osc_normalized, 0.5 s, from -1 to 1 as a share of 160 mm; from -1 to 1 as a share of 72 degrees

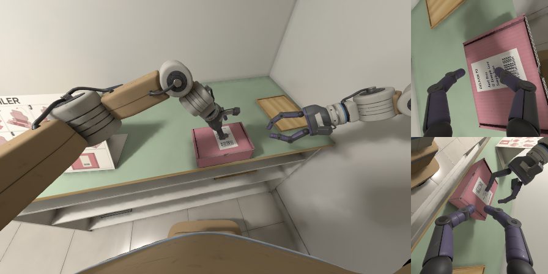R 404 -243 173, 18 79 -59, 53 43 73, 15, tips 0 -16 146, 0 16 146. L 481 -97 120, 35 -46 -82, -91 2 -41, 56, tips 0 37 146, 0 -36 147. Base. Head -2 51. Camera 101 -5 524, 63 -2 -78, -3 -100 0

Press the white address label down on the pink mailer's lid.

[0.000, 0.000, 0.000, 0.000, 0.000, 0.000, 0.76, 0.000, 0.000, 0.000, 0.000, 0.000, 0.000, -0.129, -0.027, -0.114, 0.000, 0.000, 0.000, 0.12, 0.000, 0.000, 0.000, 0.000, 0.000, 0.000, 0.000, 0.000, 0.000, 0.000, 0.000]
